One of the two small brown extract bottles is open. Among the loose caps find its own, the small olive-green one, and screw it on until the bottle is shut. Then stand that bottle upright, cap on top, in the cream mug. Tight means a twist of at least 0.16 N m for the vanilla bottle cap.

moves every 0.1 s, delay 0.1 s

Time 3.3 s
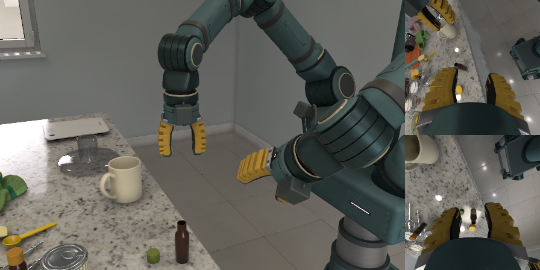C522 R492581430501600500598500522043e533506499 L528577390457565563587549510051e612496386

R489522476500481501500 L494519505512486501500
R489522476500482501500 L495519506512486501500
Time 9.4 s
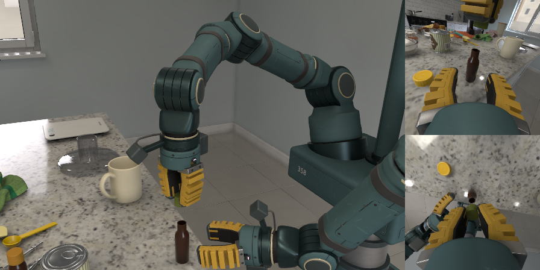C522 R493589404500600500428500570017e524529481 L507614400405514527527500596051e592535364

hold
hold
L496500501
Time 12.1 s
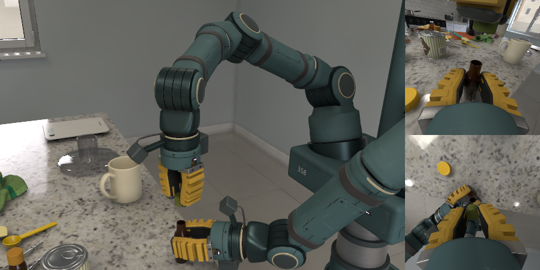C522 R494589403500600500429500570017e524529481 L494614403405514527527500596024e584538367

R500516500
R500516500
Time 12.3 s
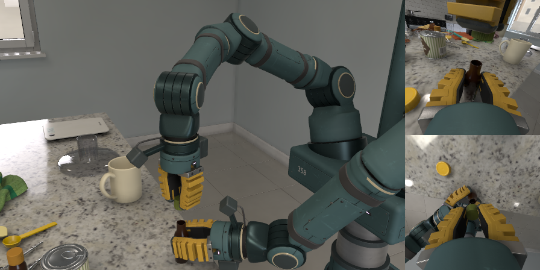C522 R493593403500600500429500570017e523530481 L494614403405514527527500596024e584538367

R500515500
R500511500
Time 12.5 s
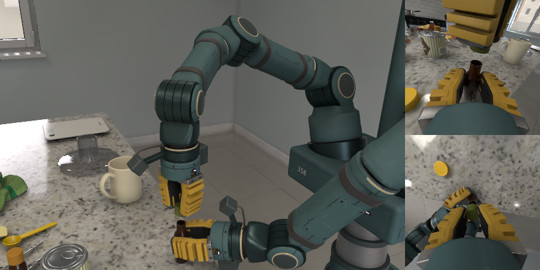C522 R493596403500600500429500570017e523532481 L494614403405514527527500596024e584538367

R500508501
R499505501
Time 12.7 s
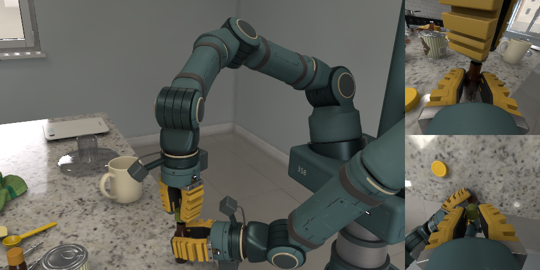C522 R493598403500600500429500570017e522532481 L494614403405514527527500596024e584538367

R499503500
R500502500
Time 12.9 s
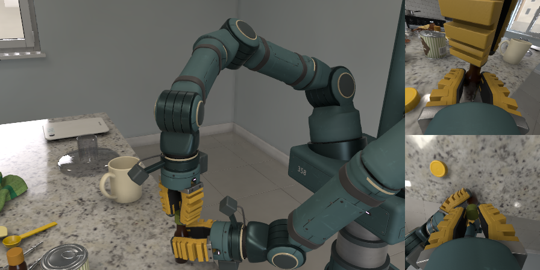C522 R493599404500600500429500570017e522533481 L494614403405514527527500596024e584538367

R500503500
R500504500
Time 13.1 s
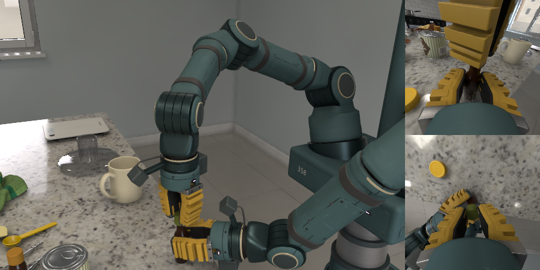C522 R493600404500600500429500570017e522533481 L494614403405514527527500596024e584538367

hold
hold
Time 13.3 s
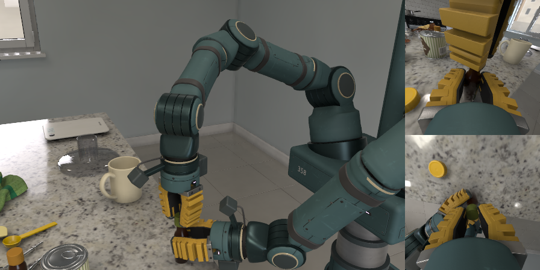C522 R493601404500600500429500570017e522533481 L494614403405514527527500596024e584538367

hold
R500503500
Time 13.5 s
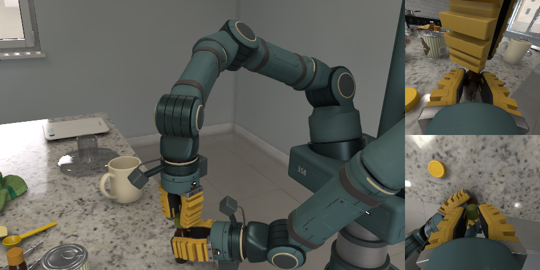C522 R493601404500600500429500570017e522533481 L494614403405514527527500596024e584538367

R500506500
R500507500
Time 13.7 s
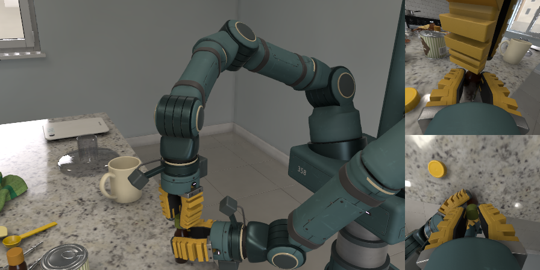C522 R493602404500600500429500570017e522534481 L494614403405514527527500596024e584538367

R500505500500502500500
R501503500500511500500
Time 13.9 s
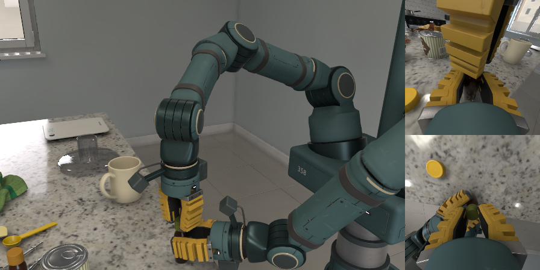C522 R493603404500600500429500571017e522534480 L494614403405514527527500596024e584538367

R501502500499523500500
R501502500500536500500
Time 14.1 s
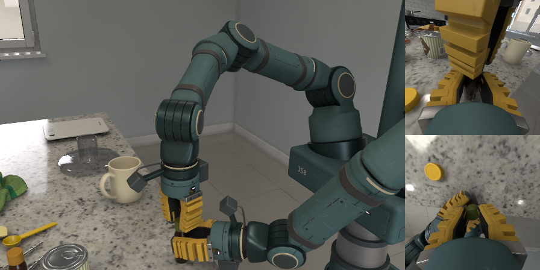C522 R493603404500600500441500581017e522533480 L494614403405514527527500596024e584539367

R500502500500545500500
R500502499500549500500
